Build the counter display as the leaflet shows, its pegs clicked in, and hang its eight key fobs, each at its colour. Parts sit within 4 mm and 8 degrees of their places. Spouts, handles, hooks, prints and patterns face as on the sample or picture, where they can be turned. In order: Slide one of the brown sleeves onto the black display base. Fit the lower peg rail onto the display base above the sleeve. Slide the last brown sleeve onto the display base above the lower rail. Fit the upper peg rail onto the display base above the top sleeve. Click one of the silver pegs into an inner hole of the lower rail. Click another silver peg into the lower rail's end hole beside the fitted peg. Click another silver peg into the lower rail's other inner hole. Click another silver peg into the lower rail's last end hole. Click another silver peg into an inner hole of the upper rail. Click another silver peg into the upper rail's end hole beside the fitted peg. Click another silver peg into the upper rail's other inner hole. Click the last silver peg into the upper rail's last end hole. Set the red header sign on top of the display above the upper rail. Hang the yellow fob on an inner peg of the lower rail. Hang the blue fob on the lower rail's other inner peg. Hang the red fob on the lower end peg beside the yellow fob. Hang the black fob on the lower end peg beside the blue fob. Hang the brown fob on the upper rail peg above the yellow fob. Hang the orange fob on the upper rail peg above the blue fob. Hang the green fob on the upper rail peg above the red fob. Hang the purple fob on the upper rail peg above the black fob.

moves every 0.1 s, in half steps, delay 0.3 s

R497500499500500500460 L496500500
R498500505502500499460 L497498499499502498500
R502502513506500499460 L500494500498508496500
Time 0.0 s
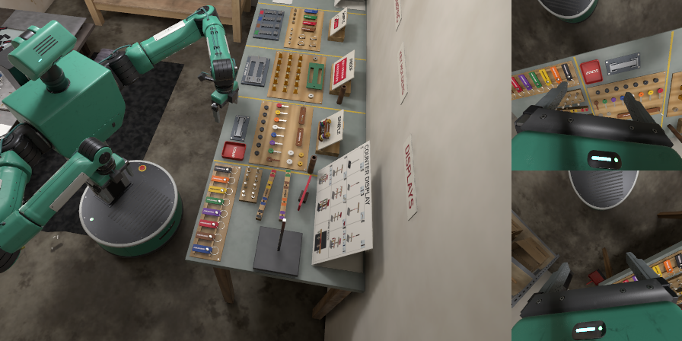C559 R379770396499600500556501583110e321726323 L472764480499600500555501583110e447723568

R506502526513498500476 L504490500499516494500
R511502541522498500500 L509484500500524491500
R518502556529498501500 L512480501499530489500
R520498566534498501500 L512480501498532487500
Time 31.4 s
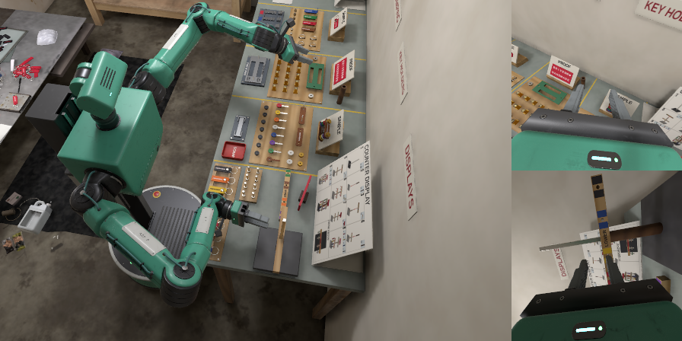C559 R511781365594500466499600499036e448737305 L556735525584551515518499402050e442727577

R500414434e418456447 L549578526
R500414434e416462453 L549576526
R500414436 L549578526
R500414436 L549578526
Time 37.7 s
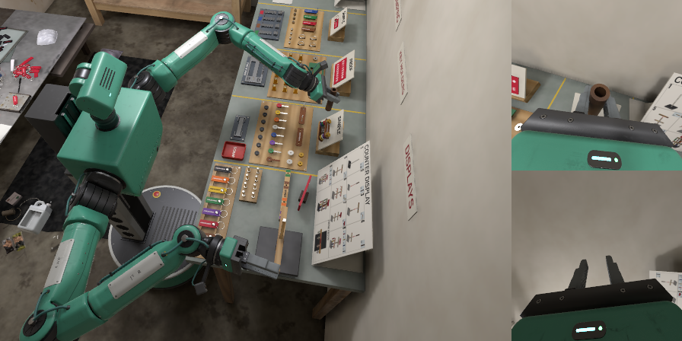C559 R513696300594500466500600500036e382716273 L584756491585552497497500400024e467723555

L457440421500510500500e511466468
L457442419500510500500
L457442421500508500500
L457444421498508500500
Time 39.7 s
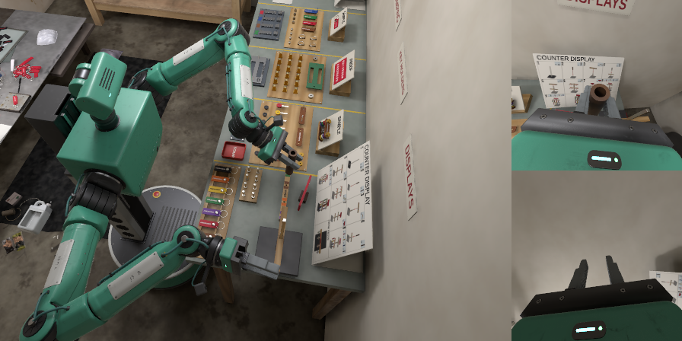C559 R513696300594500466500600500036e382716273 L534727392580552469464500407024e479695504

L449498408498508498500
L449500408498510498500e489498416
L451500414500510498500
L455498421500508498500
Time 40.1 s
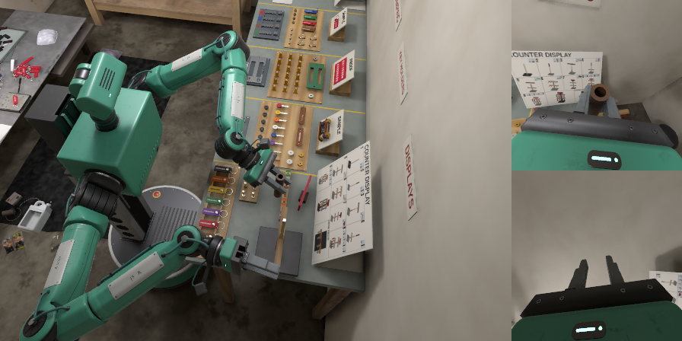C559 R513696300594500466500600500036e382716273 L524728371578551464458500409024e479694486

L466498441498506498500
L479498465
L490498486
L496498500500502500500
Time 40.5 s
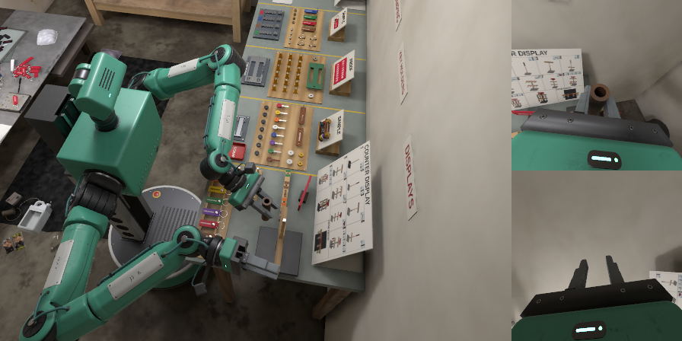C559 R512696300594500466500600500036e382716273 L514728352576550459452500412024e476693469

hold
hold
hold
hold
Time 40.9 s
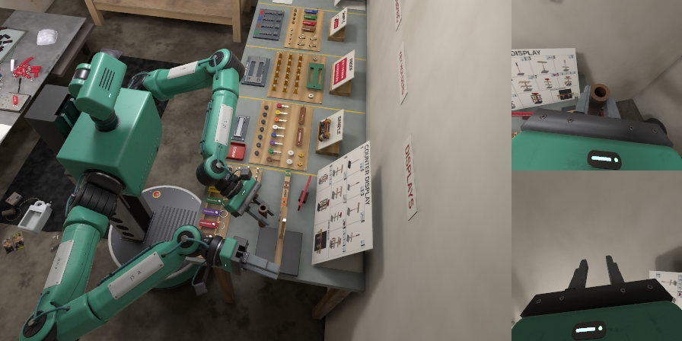C559 R513696300594500466500600500036e382715274 L512728348575550457451500413024e475694464

hold
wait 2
L506498506
L514498508
L528498511
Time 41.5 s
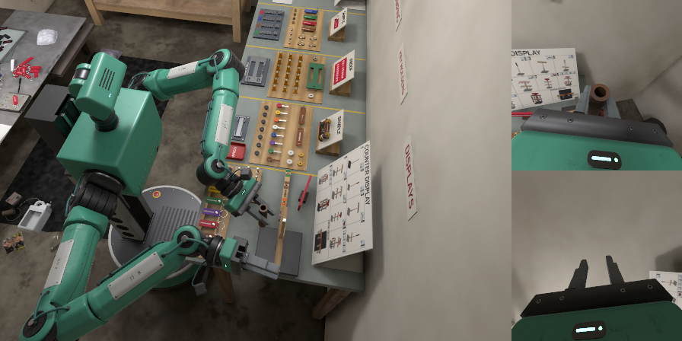C559 R513696300594500466500600500036e382716273 L512728348575550457451500413024e475694465

L543500515
L551502516
L553500516500498500500
L543502515
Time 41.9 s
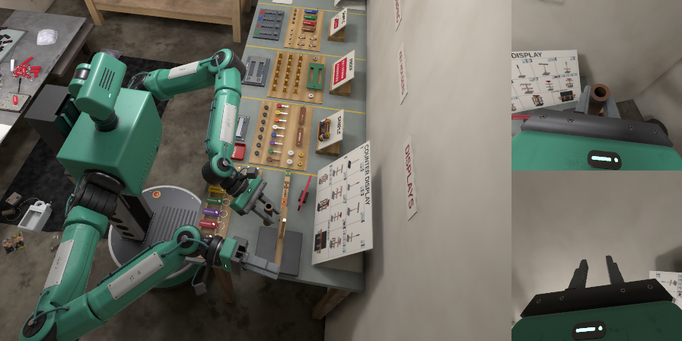C559 R513696300594500466500600500036e382716273 L517728350575550457451500413024e476695466

L530506509
L516510505e504508500
L502512504
L496508504
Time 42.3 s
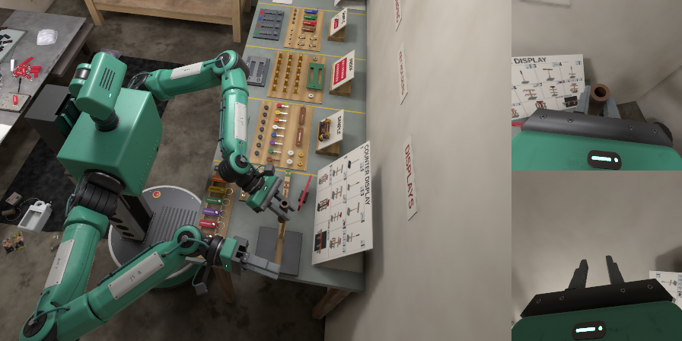C559 R513696300594500466500600500036e382716273 L528730353575550458451500413024e478698468

L498506504
L498502504500500502500
hold
hold
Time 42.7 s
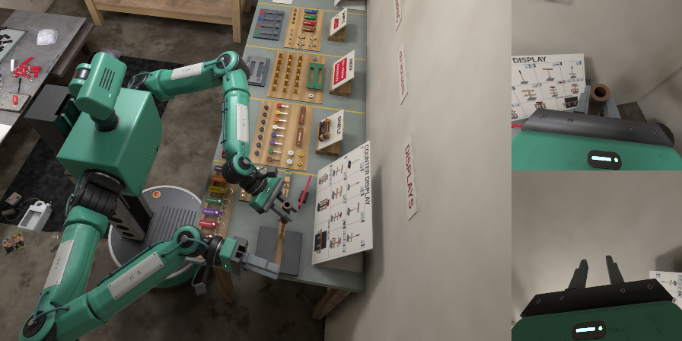C559 R512696300594500466500600500036e382716273 L530732353576550458451500413024e479699469

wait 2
L498506504
L498518502
L498536502
L496550502
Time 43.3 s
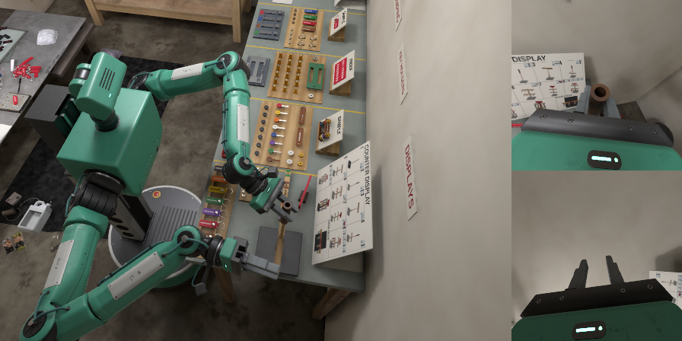C559 R513696300594500466500600500036e382716273 L530733353575551458451500413024e479700469

L496560502
L498564502
L498566502500502498500e510528494
L496566504
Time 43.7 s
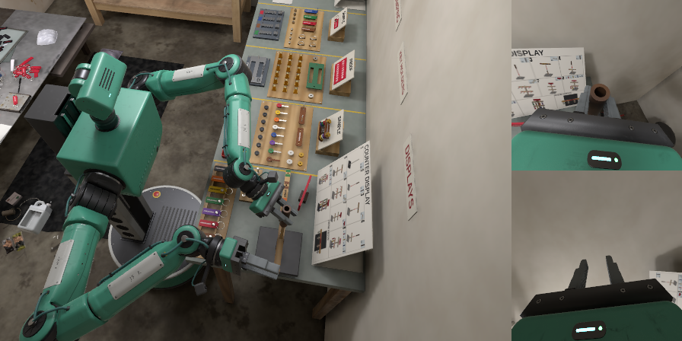C559 R513696300594500466500600500036e382716273 L530740353575551458451500413024e481703468

L496562502
L498560502
L498550502
L498538504
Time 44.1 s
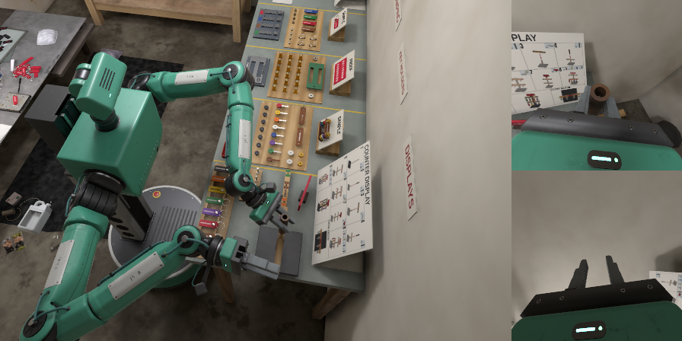C559 R513696300594500466500600500036e382716273 L530755353575550458451500413024e483709467

L498522504
L498512502500500500514
L498504502
L498500504
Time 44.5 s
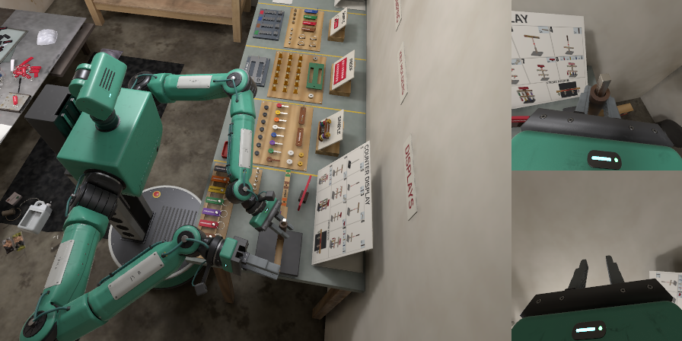C559 R513696300594500466500600500036e382716273 L530767353575550458451500413024e485716466

L498498504
hold
hold
hold
